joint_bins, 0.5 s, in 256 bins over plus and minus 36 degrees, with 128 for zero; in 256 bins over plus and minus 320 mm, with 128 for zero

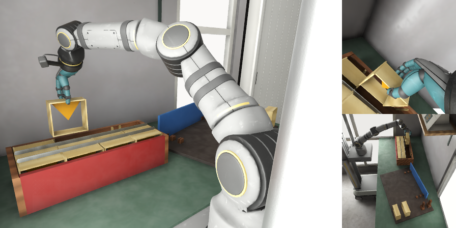R joints 14 48 53 57 -56 58 34, 659 117 252, 0 0 -100, 100 -1 0, 38, tips 13 12 104, 20 63 105, 5 63 105. Torso joints 585. Base. Camera -91 291 428, 74 -60 -30, -62 -78 2

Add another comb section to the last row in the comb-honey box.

139 127 121 153 124 106 137 75 128 128 128 128 128 128 128 128 128 128 128 128 128
